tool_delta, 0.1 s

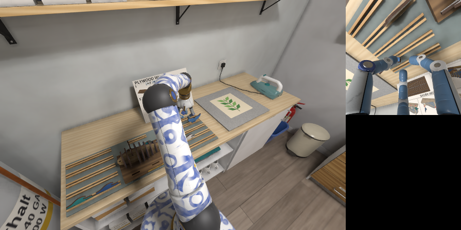R 78 589 639, 10 99 8, -78 3 62, 27, tips 0 -22 147, 19 10 146, -19 10 146. Base. Camera 730, 0 68 74, 100 0 0

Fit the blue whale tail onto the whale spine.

R450493526501498519499i500500500m500500500
